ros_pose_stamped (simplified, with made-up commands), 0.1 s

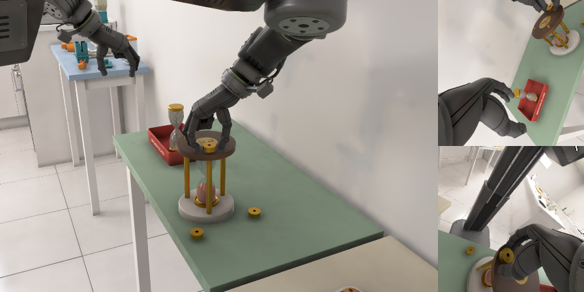R 410 -131 174, 0 1 -100, -77 63 1, 35, tips 12 15 104, 20 63 105, 5 63 105, -8 34 55, -18 33 50. L 438 209 244, 20 24 -95, -77 64 0, 50, tips 13 -7 105, 20 -71 106, 5 -70 105, -8 -34 56, -18 -32 50. Base. Camera -127 -685 533, 65 63 -42, 70 -71 1
right_pose: {position: {x: 0.4101, y: -0.1310, z: 0.1736}, orientation: {x: -0.429, y: 0.904, z: 0.004, w: 0.000}}
right_gripper: {position: 0.0349}
right_thumb: {thumb_x: 0.0125, thumb_y: 0.0153, thumb_z: 0.1043}
right_index: {index_x: 0.0202, index_y: 0.0627, index_z: 0.1049}
right_middle: {middle_x: 0.0054, middle_y: 0.0629, middle_z: 0.1050}
right_ring: {ring_x: -0.0084, ring_y: 0.0335, ring_z: 0.0553}
right_little: {little_x: -0.0184, little_y: 0.0334, little_z: 0.0496}
left_pose: {position: {x: 0.4378, y: 0.2090, z: 0.2440}, orientation: {x: -0.418, y: 0.895, z: 0.066, w: 0.145}}
left_gripper: {position: 0.0504}
left_thumb: {thumb_x: 0.0129, thumb_y: -0.0075, thumb_z: 0.1046}
left_index: {index_x: 0.0202, index_y: -0.0708, index_z: 0.1055}
left_middle: {middle_x: 0.0052, middle_y: -0.0702, middle_z: 0.1054}
left_ring: {ring_x: -0.0080, ring_y: -0.0340, ring_z: 0.0555}
left_little: {little_x: -0.0177, little_y: -0.0324, little_z: 0.0501}
base: {forward: 0.0000, left: 0.0000, turn_left: 0.000}

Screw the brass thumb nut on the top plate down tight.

right_pose: {position: {x: 0.4099, y: -0.1323, z: 0.1730}, orientation: {x: -0.432, y: 0.902, z: 0.001, w: -0.001}}
right_thumb: {thumb_x: 0.0126, thumb_y: 0.0149, thumb_z: 0.1045}
right_index: {index_x: 0.0202, index_y: 0.0626, index_z: 0.1048}
right_middle: {middle_x: 0.0054, middle_y: 0.0626, middle_z: 0.1050}
right_ring: {ring_x: -0.0084, ring_y: 0.0333, ring_z: 0.0553}
right_little: {little_x: -0.0175, little_y: 0.0325, little_z: 0.0505}
left_pose: {position: {x: 0.4371, y: 0.2081, z: 0.2444}, orientation: {x: -0.418, y: 0.895, z: 0.066, w: 0.145}}
left_gripper: {position: 0.0505}
left_thumb: {thumb_x: 0.0130, thumb_y: -0.0076, thumb_z: 0.1046}
left_index: {index_x: 0.0202, index_y: -0.0702, index_z: 0.1055}
left_middle: {middle_x: 0.0052, middle_y: -0.0697, middle_z: 0.1054}
left_ring: {ring_x: -0.0080, ring_y: -0.0341, ring_z: 0.0556}
left_little: {little_x: -0.0175, little_y: -0.0324, little_z: 0.0502}
base: {forward: 0.0001, left: 0.0000, turn_left: 0.000}
